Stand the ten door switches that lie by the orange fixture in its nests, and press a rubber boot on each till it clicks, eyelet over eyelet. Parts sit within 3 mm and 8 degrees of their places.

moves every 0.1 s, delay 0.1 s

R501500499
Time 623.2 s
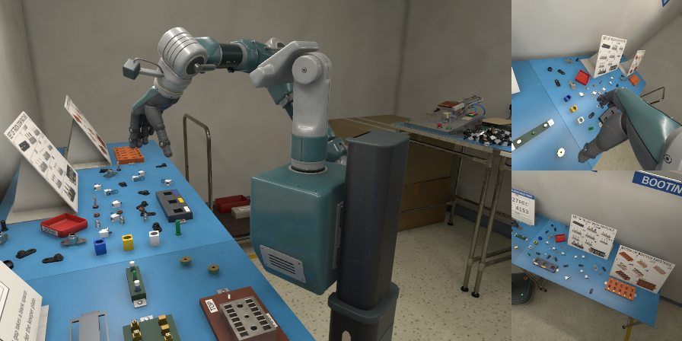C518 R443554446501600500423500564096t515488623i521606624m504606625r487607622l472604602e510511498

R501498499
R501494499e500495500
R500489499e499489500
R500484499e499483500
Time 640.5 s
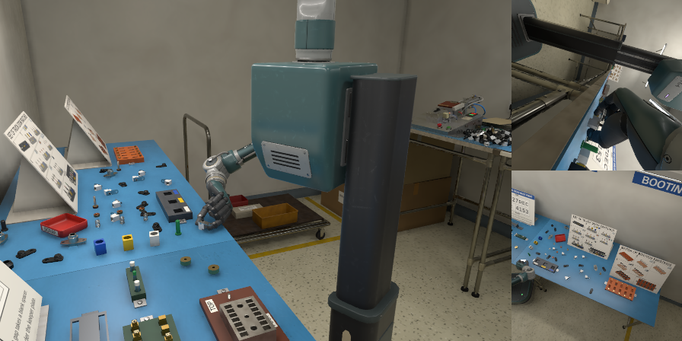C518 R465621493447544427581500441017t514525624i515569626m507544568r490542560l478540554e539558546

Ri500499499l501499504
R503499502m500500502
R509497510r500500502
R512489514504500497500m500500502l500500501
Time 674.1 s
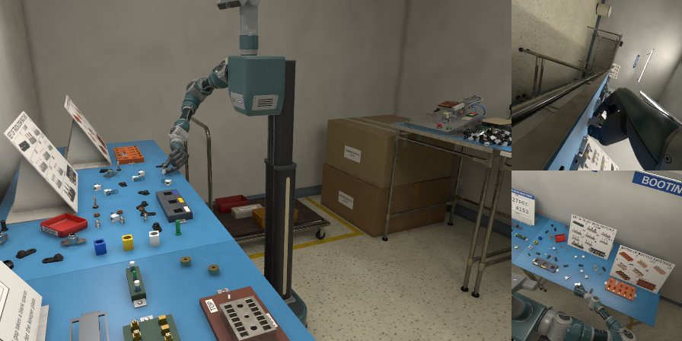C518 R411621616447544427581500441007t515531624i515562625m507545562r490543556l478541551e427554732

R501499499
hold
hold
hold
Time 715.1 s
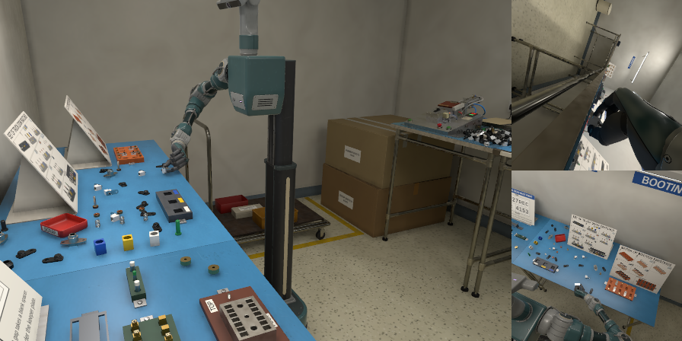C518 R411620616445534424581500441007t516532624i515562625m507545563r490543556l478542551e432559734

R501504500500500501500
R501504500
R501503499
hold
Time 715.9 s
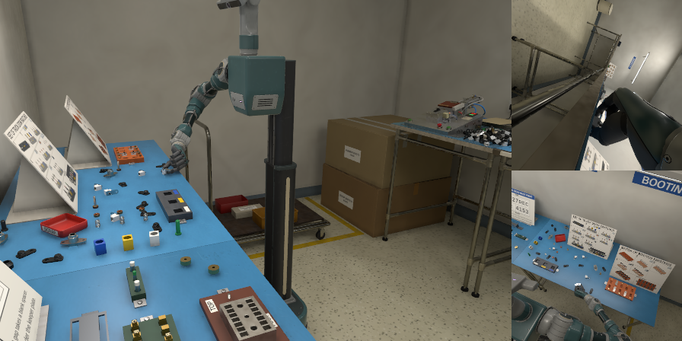C518 R411622616445534424581500441007t515531624i515562625m507545563r490543556l478542551e432560734

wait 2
Rt501508498i501493498
Rt499500500i500499500
Rt500499500i500501500
Rt500498500i500501500
Rt500498500i500502500
Rt500498500i500503500
Rt500496500i500504500m500499504r500498504l501498502
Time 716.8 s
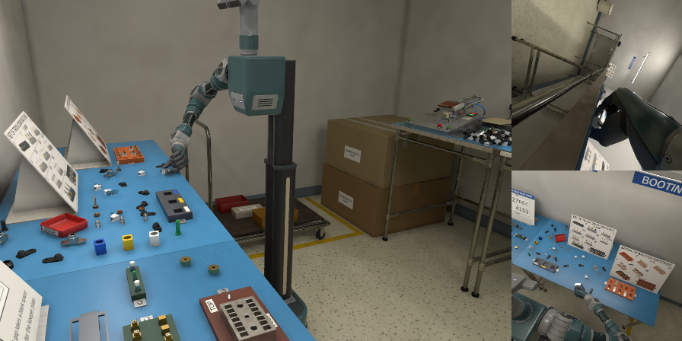C518 R411622616445534424581500441011t515529624i515564625m507545563r490543556l478542551e432560733

Rm500498507l500499503
Rm499499508r500498507l501498505
Rm499500506l500500504
R505499504m500500502r500500504l500500502
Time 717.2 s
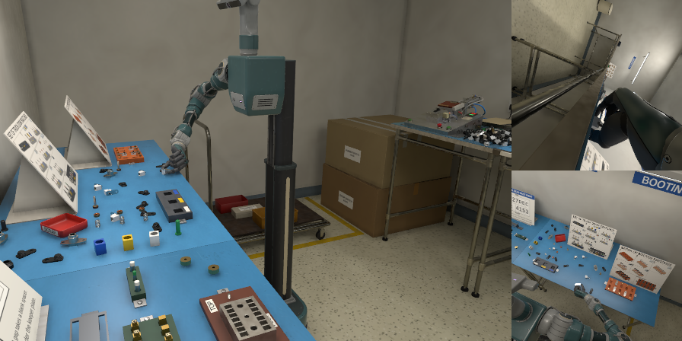C518 R411622616445534424581500441016t515525624i515568625m507543569r490541560l478540554e432560733

R511497512m500500502r500500502l500500502
R513491514503500498500m500500502r500500502
R509484510507500495500
R505480504510500492500m500501502r500500501l500500501
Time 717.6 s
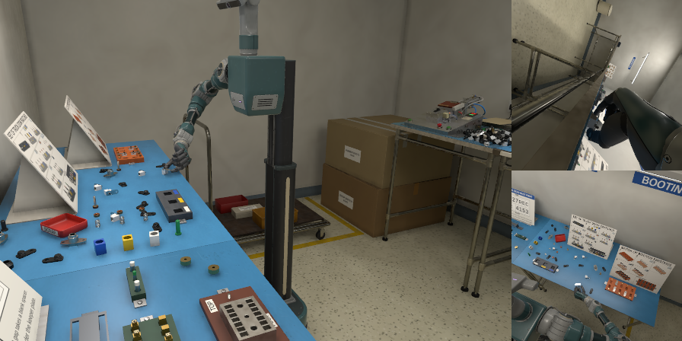C518 R414620620445535424581500441016t515525624i515569625m506543573r490541565l478540558e434556736

R503480502511499492500
R500486500509495494500e485476497
R498492499508490495500e486485494
R498497498508488495500l501499501
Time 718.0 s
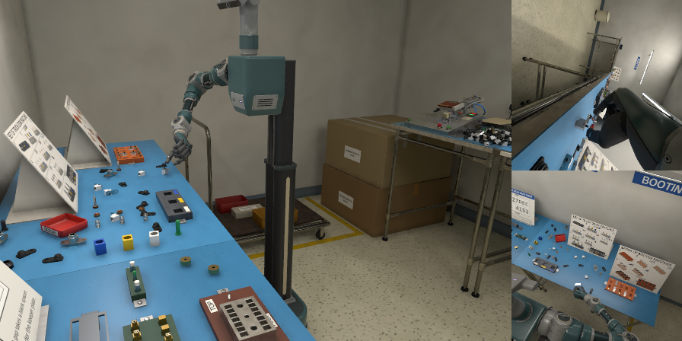C518 R415613621451550429583500444016t515525624i515569625m506544574r490541566l478540559e428544737

R497496496511483494500
R495495494515475493500
R493494493520470494500
R493495492522469495500
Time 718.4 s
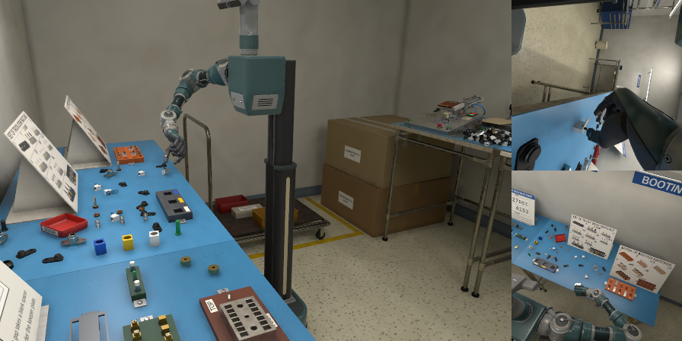C518 R414612620475565428594500467016t515525624i515569625m506544574r490541566l479539559e419541730

R494494492523468498500
R495494491522468500500
R496494490522468503500
R497495490521468505500
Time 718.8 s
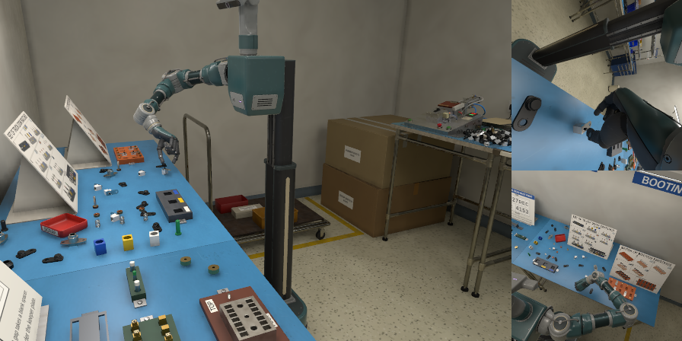C518 R412611618506585448599501513016t515525624i515569625m506544574r490541566l479539560e402539710

R498495490520468508500e475487435
R500496490519468510500e481486435
R501497490517470511500e487483439
R501498491514474511500e493484446
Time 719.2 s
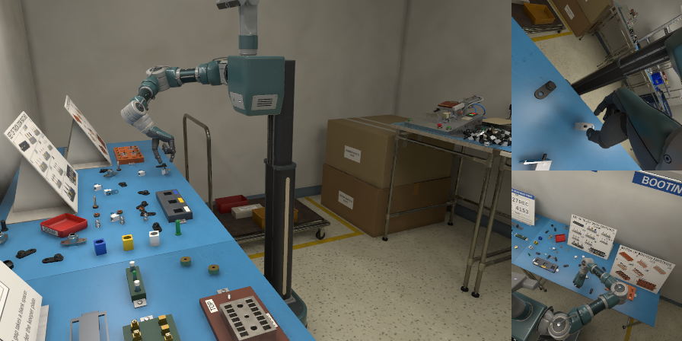C518 R410610616512597480583501556016t515525624i515569625m506544574r490541566l479539560e391534684

R501498494511479510500e496486458
R502500496508485508500
R502502498504491505500
R501504499501496502500
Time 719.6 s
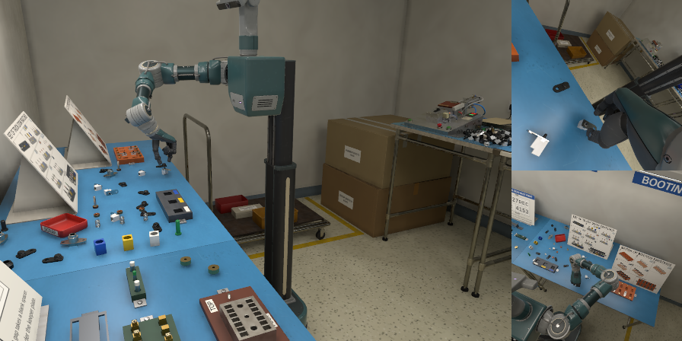C518 R409610614501600499562500579016t515525624i515569625m506544574r490541566l479539560e390529666

R502506500
R502504500
R502502499
hold
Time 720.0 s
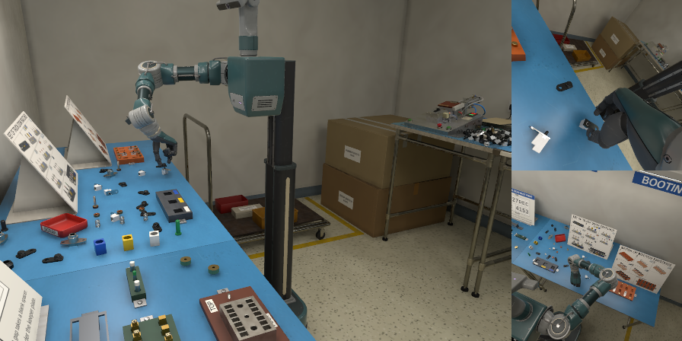C518 R409611614500600500559500581016t515525624i515569625m506544574r490541566l479539560e390529664

hold
R501501500
R500508499
R500516499501499500500
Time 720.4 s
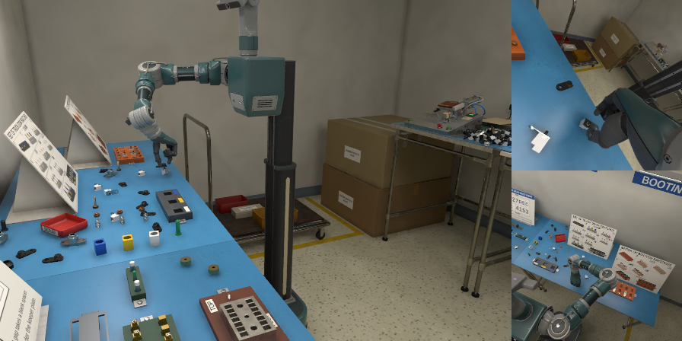C518 R409612614500600500559500581016t515525624i515569625m506544574r490541566l479539560e390530664

R501516499
R502511499500500500500
hold
R501501500
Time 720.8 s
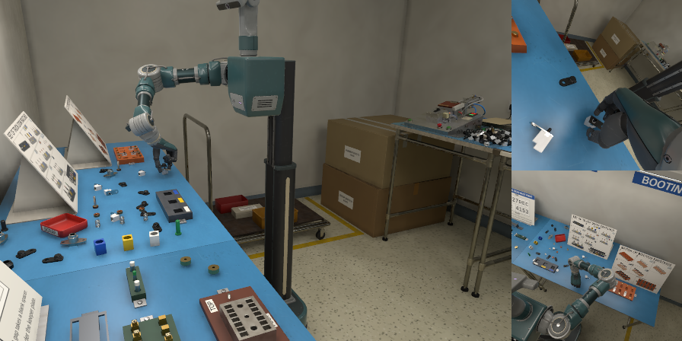C518 R409618614500600500558499581016t515525624i515569625m506544574r490541566l479539560e390533662

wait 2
Rt500503500i500497500
Rt500505500i500495500
Rt500505500i500495500
Rt500505500i500495500
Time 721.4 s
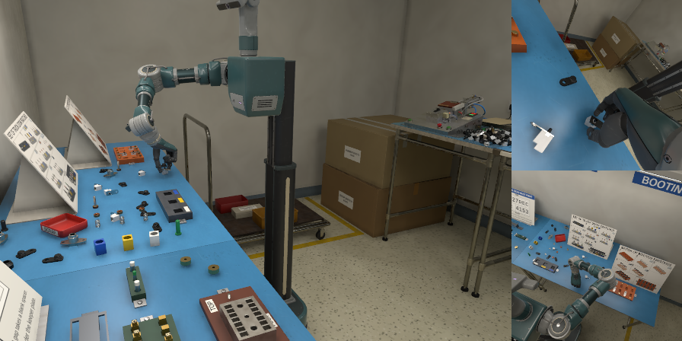C518 R409618614500600500558500581013t515527624i515566626m506544574r490541566l479539560e390533662

Rt500504500i500495500
Rt500504500i500495500
Rt500505500i501494500
Rt500503499i501496499
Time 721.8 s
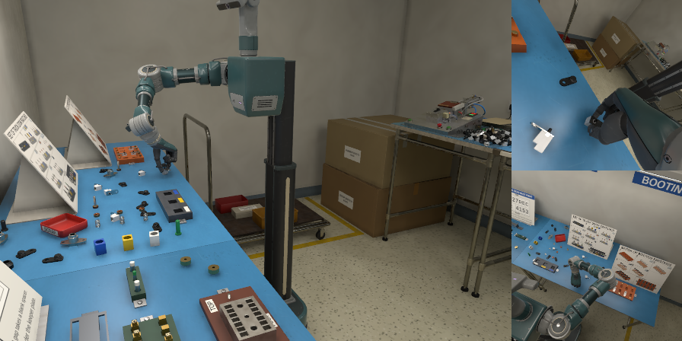C518 R409618614500600500558500581005t515532625i515561626m506544575r490541566l479539560e390533662

Rt501508497i502491497m500500498r500500499l500500499
Rt501513495i502486494m500500497r500500497l501500497
R502498500t501515495m500500497
R502488500t501515495i502486495m500500497r500500497l501501497
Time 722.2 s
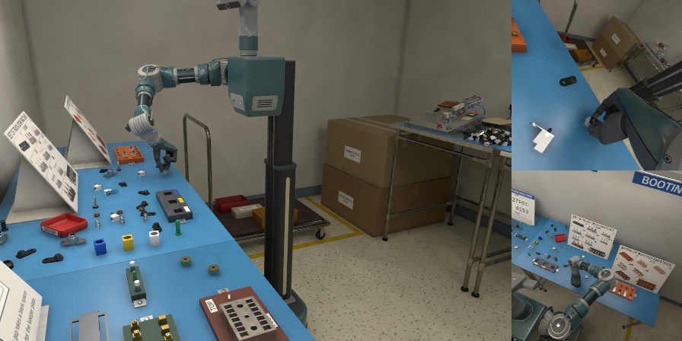C518 R409618614500600500558500581004t515533624i516559625m506544573r490540565l479539558e390533662

R500478501500499500500m500500497r500500497l501500497
R492476511499494500500m500500497l500500498
R482480524500489500500t502514496m500500497r500500497l500500498
R472484537500484500500
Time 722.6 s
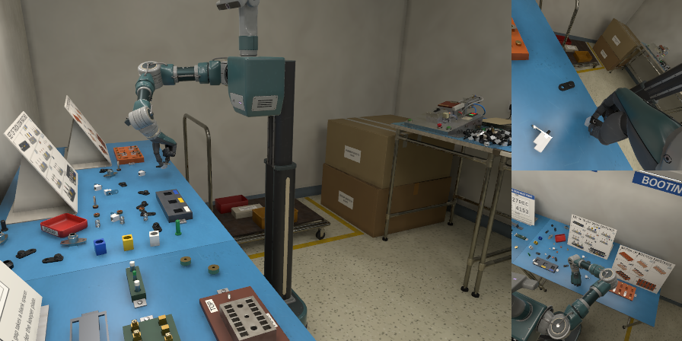C518 R408611616500600500555500583003t515534624i516559625m506544569r490540561l479539555e390529665

R466486544500481500500m500500497r500501497l500501498e502482536
R464489547500479501500e505482539
R464491546501478501500m500500497l500501498
R465494546501478501500m500500497r499501498
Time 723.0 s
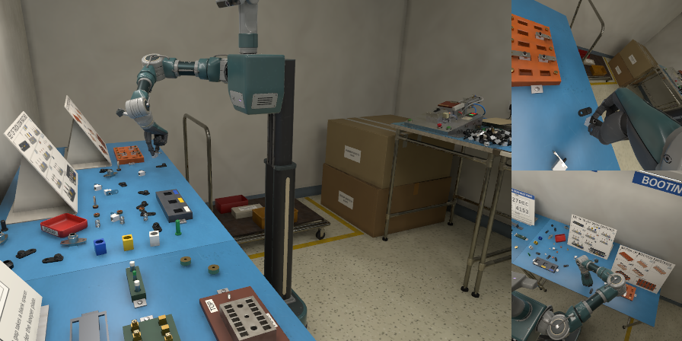C518 R394605633500600499532501595003t515533624i516559625m507544566r490541558l479540552e390521680

R463494546501479501500
R463498548501479501500
R463500548501478501500m500501499r500502499l500501500e516492539
R464503547501478501500
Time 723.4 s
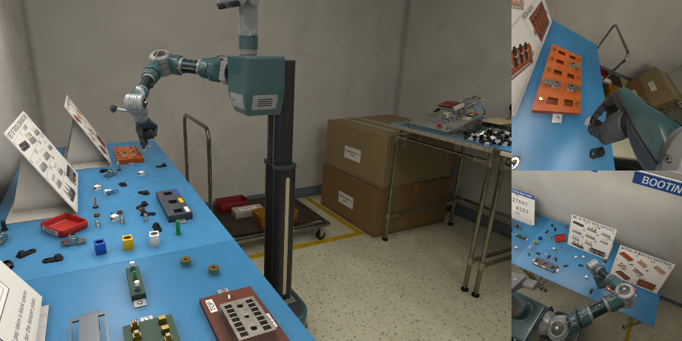C518 R378603653500600499502501600003t515533624i516559625m507544563r490542556l478541551e395518697

R464505545500479501500e519504538
R468507542500481501500e520513537
R472508537501483501500e519517532
R479509527501487501500e515514523
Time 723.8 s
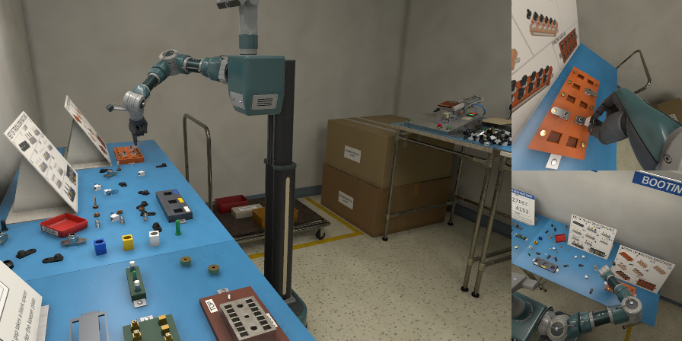C518 R363605672501600499472501596004t515533624i516559625m507545562r490543556l478542551e403519713

R486509517500491501500
R493509508
R498508502
R501506500
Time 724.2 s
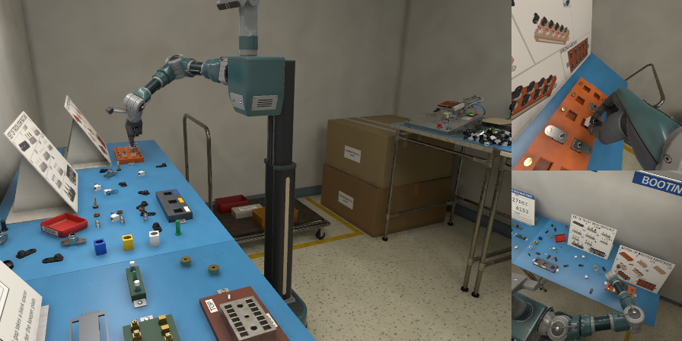C518 R356609680500600500459500591004t515533624i516559625m507545562r490543556l478542551e407523719

R502503500
hold
hold
R501499499
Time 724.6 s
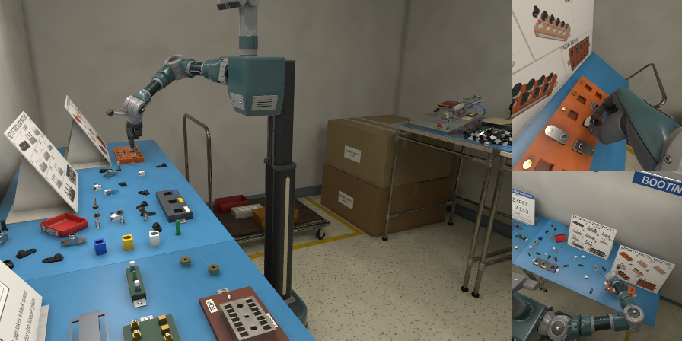C518 R356611681500600500459500591004t515533624i516559625m507545562r490543556l478542551e407524719

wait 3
R502500500501500500500
R502503500502501500500
R502505500502502500500
R501505499
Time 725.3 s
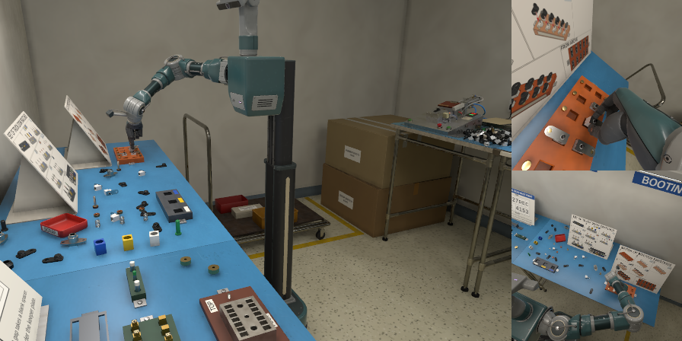C518 R356612681500600501460499592004t515533624i516559625m507545562r490543556l478542551e406524718

R501504499
R500502499
R500502499
R501503499
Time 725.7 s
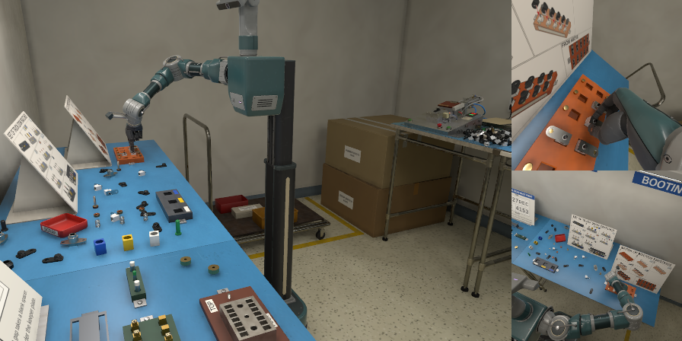C518 R356614681500600502461498592004t515533624i516559625m507545562r490543556l478542551e405525717

R502504500t503515495
hold
hold
hold
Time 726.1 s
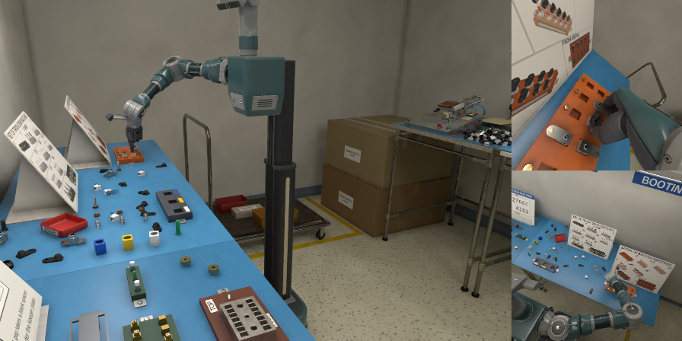C518 R356615681500600502461498592004t516534624i516559625m507545562r490543556l478542551e405525717

Rt501508498i501492498
R501500499t500501500i500499500
Rt500499500i500501500
Rt500499500i500501500
Rt500498500i500502500
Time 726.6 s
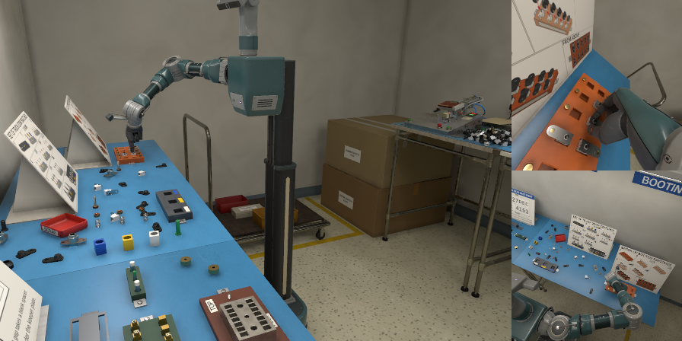C518 R356615681500600502461498592006t516532625i516561626m507545562r490543556l478542551e405525716

Rt500498500i500502500
Rt500492500i499508500m500500502r500499502l500499501
Rt500492500i500509500m500498507r500498506l500499503
Rm500499505r500499504
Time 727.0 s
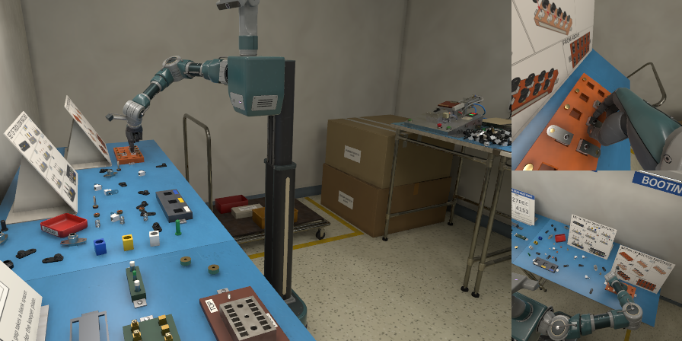C518 R356615681500600502461498592011t515529625i515564626m507545563r490543556l478541551e405525716

Rm500499506r500497504l501498506
Ri500501500m500500506r500498504l501499503
Rl500500503
R502494500l500500502
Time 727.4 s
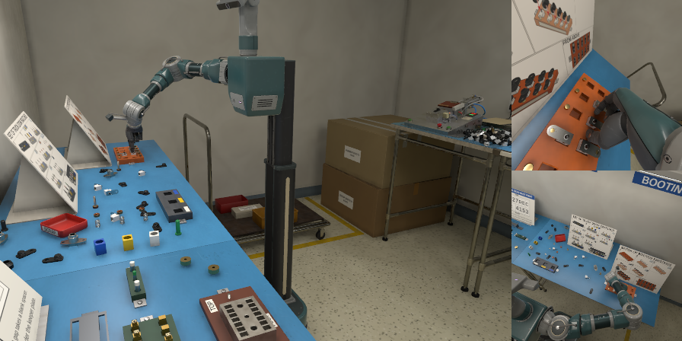C518 R356615681500600502461498592020t515523624i516571626m507543571r490540562l478539557e405525716

R502483500499500500500r500500502
R505477493498499501500
R511480478498496504500l501500501
R518486462497493506500r500501501
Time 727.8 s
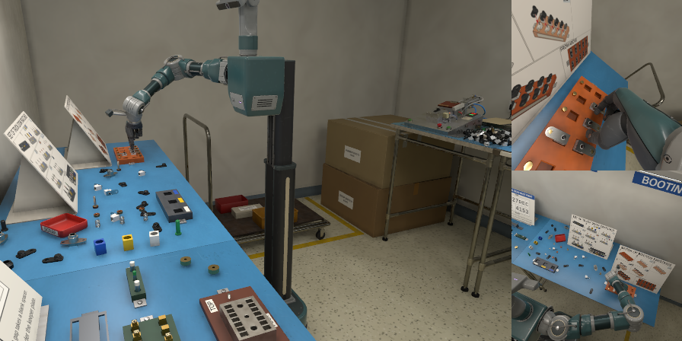C518 R356610680500600500461500592020t515523624i516571626m507544574r490540565l478539559e406524719

R523489449496490508500e490495486
R527492444495489509500
R528496443495489510500
R528499443494489509500
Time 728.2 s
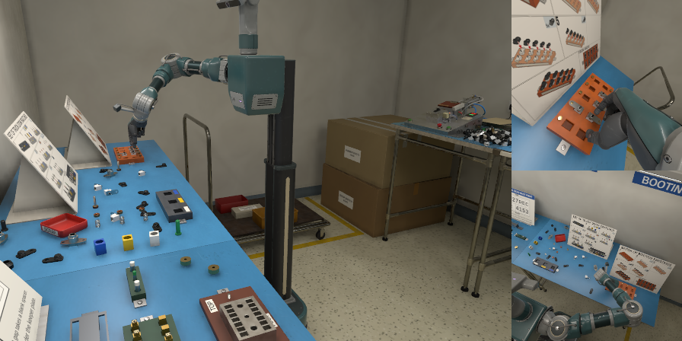C518 R364605660489599494449500586020t515523624i516571626m507544574r490540566l479539559e403522713

R527501442493488509500
R527504443493488509500e483509462
R527508443493489508500
R525510447493489507500
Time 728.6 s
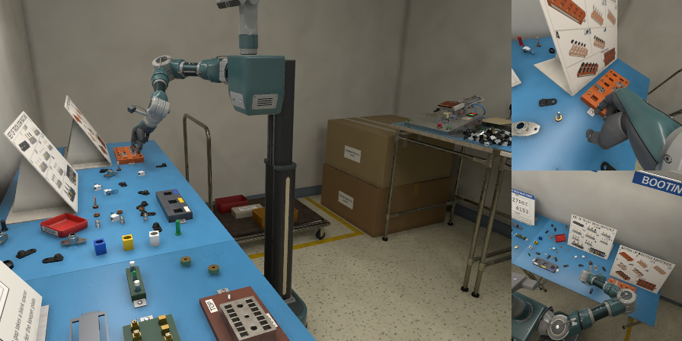C518 R375606636478596482435499576020t515523624i516571626m507544574r490540566l479539559e395525698

R523511453493490507500
R519511462494492506500
R514511472496494504500
R508510483497496502500e499507483
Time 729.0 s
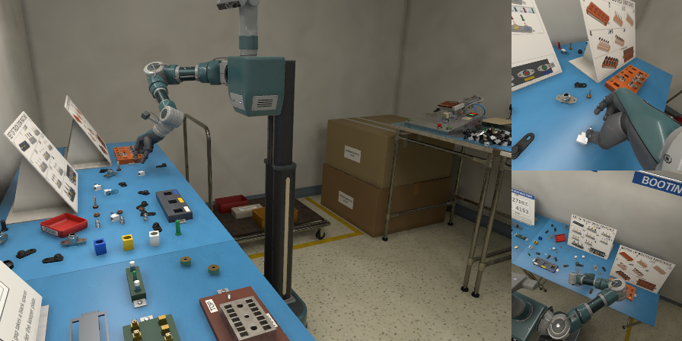C518 R384610616472591470425499567020t515523624i516571626m507544574r490540566l479539559e391532681

R504509493
R502506498
R501504500
hold
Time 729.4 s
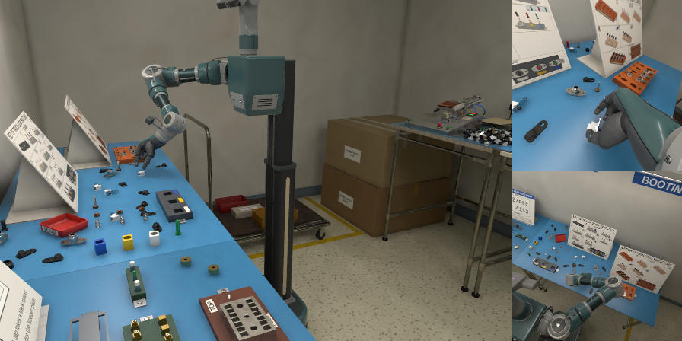C518 R386614611471590467423500564020t515523624i516571626m507544574r490540566l479539559e390535677

hold
hold
R502508500
R502516500500501500500
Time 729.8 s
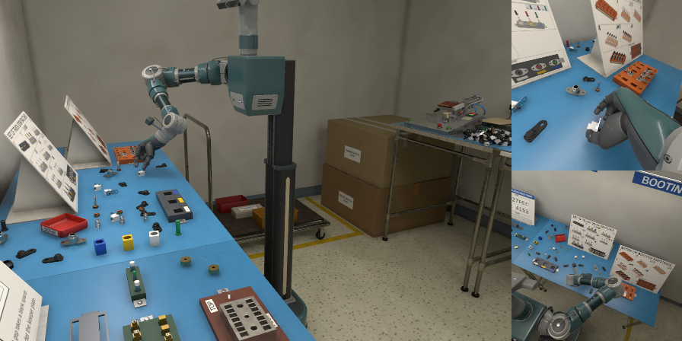C518 R386615611472590466423500564020t515523624i516571626m507544574r490540566l479539559e390535677

R502516499
R502510499
R502505500
hold
